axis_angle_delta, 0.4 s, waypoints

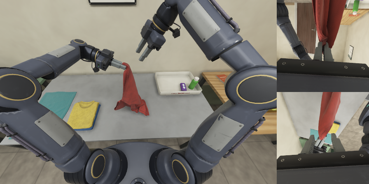R 460 -7 493, 8 50 -86, -93 -27 -25, 44. L 456 76 429, -17 -93 -32, 98 -18 0, 3. Base. Head 0 50. Camera 50 1 709, 64 0 -77, 0 -100 0

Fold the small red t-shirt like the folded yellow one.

right position: -1.0 -5.0 2.0; rotation: 0.85 0.39 -0.36 11.7; gripper: 4.7
left position: -1.0 1.0 4.0; rotation: 0.95 -0.11 0.28 11.0; gripper: 0.6
base: 0.0 0.0 0.0
head: 0.1 -0.2
